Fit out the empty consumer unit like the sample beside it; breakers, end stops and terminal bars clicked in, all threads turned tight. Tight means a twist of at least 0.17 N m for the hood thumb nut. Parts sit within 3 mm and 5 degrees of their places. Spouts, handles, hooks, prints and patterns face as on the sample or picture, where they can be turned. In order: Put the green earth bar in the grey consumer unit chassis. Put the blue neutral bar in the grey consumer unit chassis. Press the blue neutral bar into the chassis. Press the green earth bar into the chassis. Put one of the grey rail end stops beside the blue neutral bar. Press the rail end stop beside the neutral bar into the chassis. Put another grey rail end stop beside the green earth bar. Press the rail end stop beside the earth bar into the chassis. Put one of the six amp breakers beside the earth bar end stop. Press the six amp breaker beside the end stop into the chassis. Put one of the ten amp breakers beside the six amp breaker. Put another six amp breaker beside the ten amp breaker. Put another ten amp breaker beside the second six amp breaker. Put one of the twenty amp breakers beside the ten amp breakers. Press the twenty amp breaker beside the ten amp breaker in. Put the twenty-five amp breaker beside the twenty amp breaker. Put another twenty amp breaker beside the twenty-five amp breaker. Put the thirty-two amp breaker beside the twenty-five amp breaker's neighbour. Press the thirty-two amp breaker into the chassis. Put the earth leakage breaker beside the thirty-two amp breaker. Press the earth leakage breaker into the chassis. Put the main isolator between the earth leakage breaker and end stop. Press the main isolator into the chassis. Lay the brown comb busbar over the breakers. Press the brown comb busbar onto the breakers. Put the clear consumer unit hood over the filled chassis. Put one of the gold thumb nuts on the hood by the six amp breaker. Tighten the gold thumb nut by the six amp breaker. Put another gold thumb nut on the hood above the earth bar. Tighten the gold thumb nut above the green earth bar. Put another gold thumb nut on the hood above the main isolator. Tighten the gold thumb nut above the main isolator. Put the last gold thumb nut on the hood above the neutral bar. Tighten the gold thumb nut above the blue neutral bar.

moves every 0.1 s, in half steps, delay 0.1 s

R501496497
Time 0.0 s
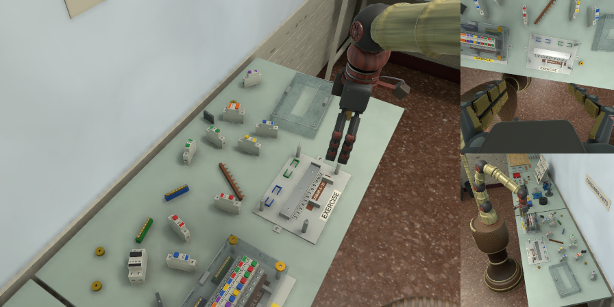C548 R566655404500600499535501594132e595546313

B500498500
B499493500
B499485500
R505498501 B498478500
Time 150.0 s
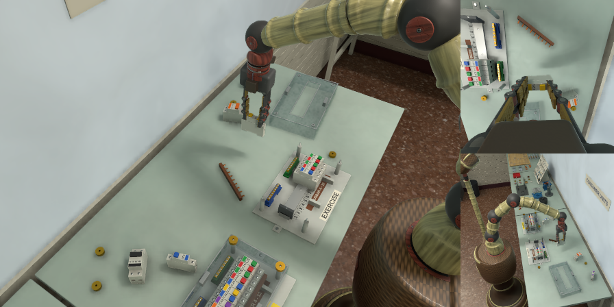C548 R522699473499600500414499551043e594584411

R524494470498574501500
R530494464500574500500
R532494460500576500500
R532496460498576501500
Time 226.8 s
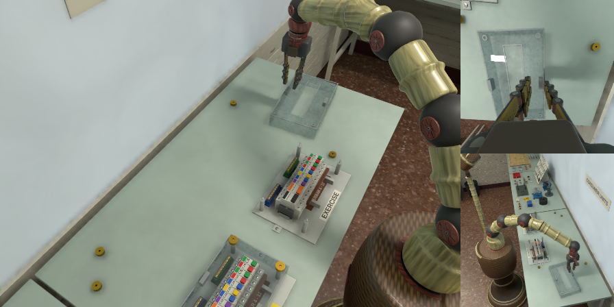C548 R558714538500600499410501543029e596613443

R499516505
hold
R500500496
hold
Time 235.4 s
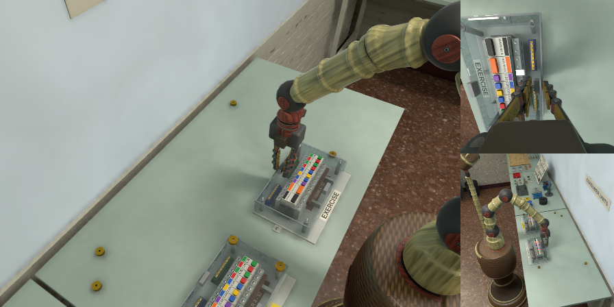C548 R543724442501600499416502553025e596582391

R504456500500498500518
R521438509500496500500
R543434522500492500500
R575454542500482500500
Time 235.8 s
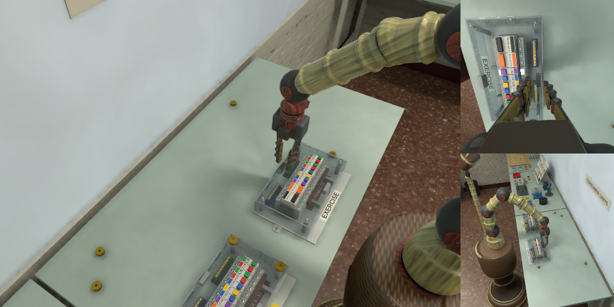C548 R545715443501600499414501552025e600579388

R603482558500474500500
R616498569500470500500
R619498570502470499500
R618500568502472499500
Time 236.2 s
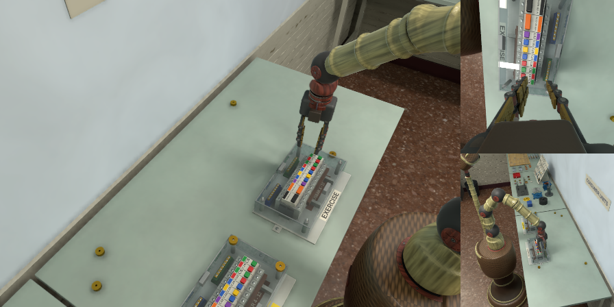C548 R567711456500600499406500534043e610576388

R612502562502472499500
R591516549502478499500
R563532533502484496500
R535552517502490496500
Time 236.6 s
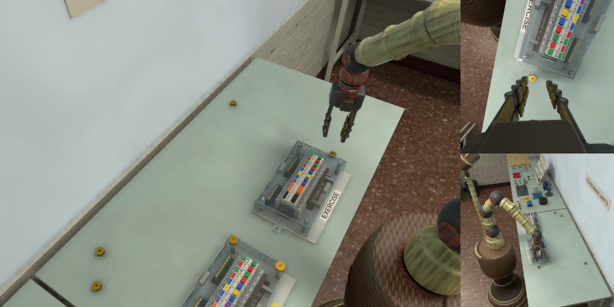C548 R588713468499600499402499517043e617576393

R515566505
R504570500
R503562498
R503542498
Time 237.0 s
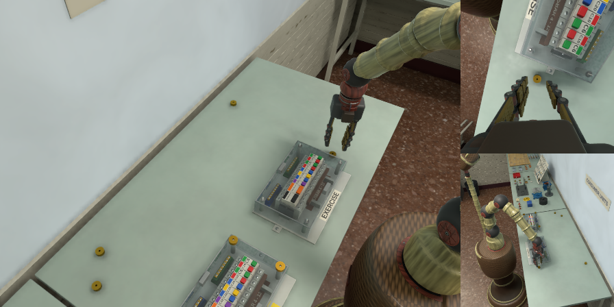C548 R591727470500600499401500514043e615582401

R502524496
hold
hold
hold
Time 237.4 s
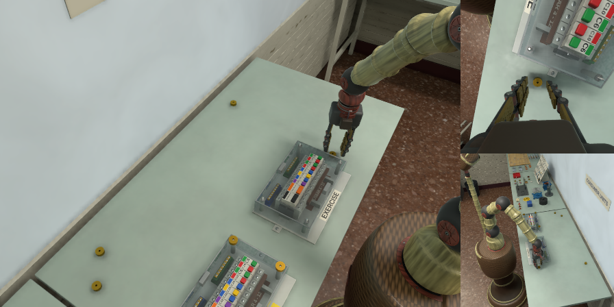C548 R591732470500600500401500514043e614584405

hold
R500512500
R499524498500500500471
R501530497
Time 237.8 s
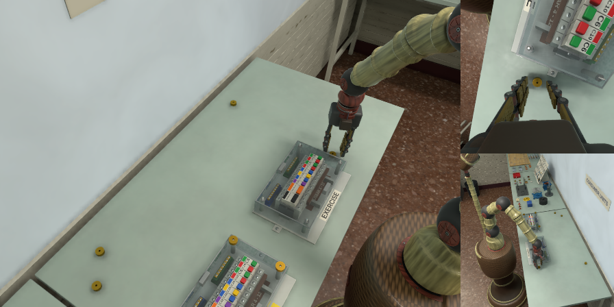C548 R591734470500600500401500514043e613585406

R501524497
hold
R502500496
hold
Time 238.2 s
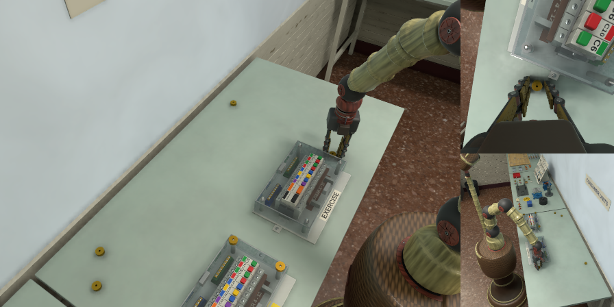C548 R591739470500600500401500514030e612588409

hold
hold
hold
R501480497
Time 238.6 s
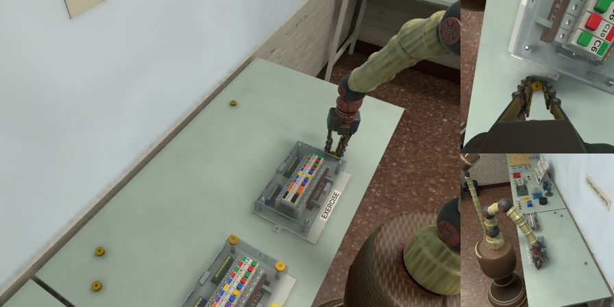C548 R591739470500600500401500514023e612588409

R501456497
R501424497
R501402495
R501402478500492500500
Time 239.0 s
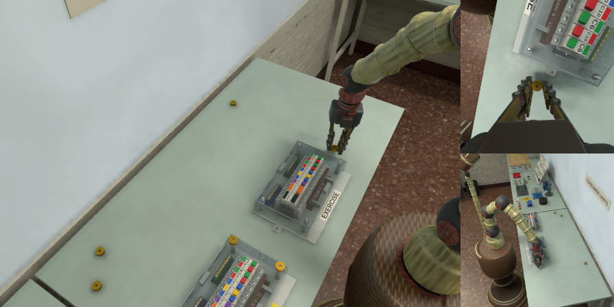C548 R591728470500600500401500514023e614583404

R500422456498480501500
R499454431497464499500
R499482419499456498500
R499504427500462500500
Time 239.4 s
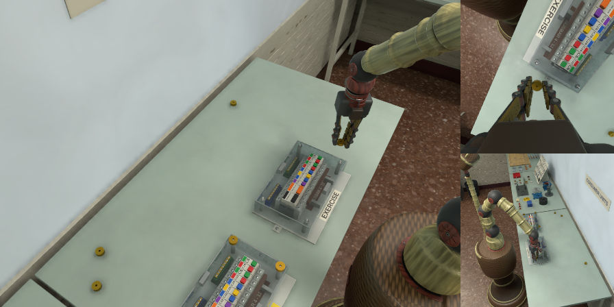C548 R591714460500600500400500495023e618575389

R501516446498476501500
R502518471498488501500
R501514490
R501506497
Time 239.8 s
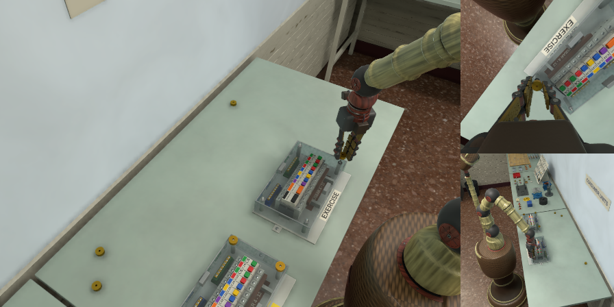C548 R590718450500600500402500479023e620574383

hold
hold
hold
hold
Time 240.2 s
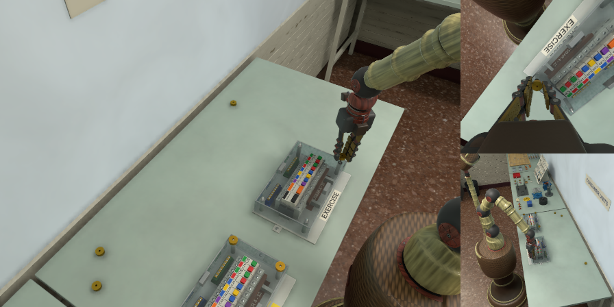C548 R590719450500600500402500479023e619575383

R502506499
R501514497
R501518497
R501516497500508500500
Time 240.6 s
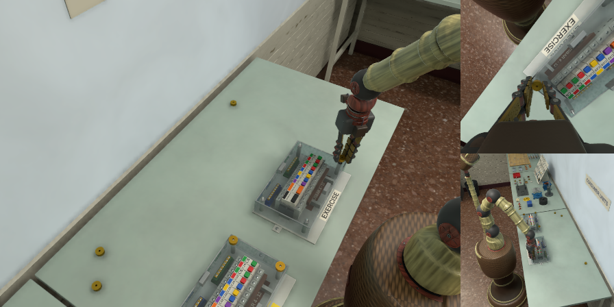C548 R590721450500600500402500480023e619575384

R502508499500546500500
R502500499500588500500
R501498497500608500500
R501498497501612502500
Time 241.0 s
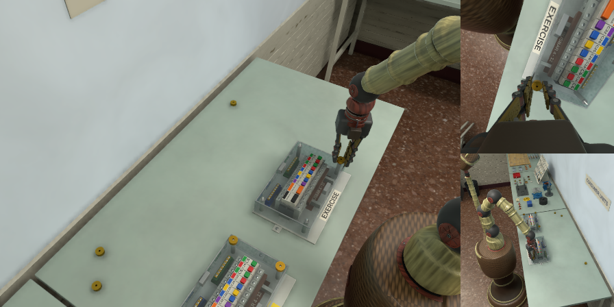C548 R590723450500600500403500523023e618576386

R501498497501612502500
R501498497499612503500
R501498497499612503500
R501498497501612502500
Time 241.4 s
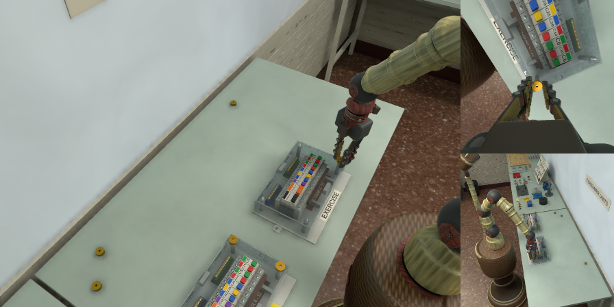C548 R590723450500600500451500587023e618576386

R501498497501612502500
R501498497499612503500
R501498497501612502500
R501498497501612502500
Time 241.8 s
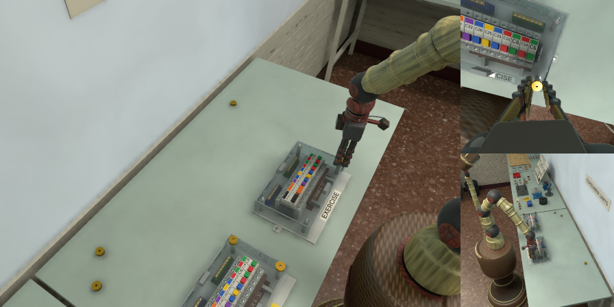C548 R591723450500600500532500595023e618576386

R501498497499612503500
R501498497499612503500
R501498497501612502500
R501498497501612502500
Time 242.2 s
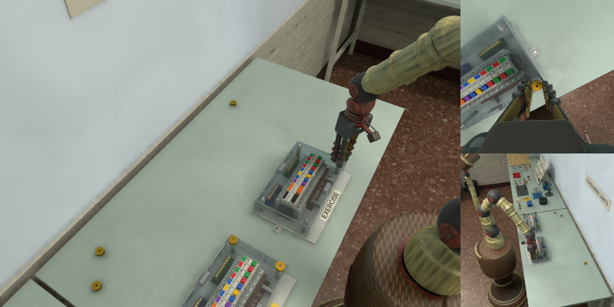C548 R591723450500600500592500540023e618576386

R501498497499612503500
R501498497499612503500
R501498497501612502500
R501498497501612502500
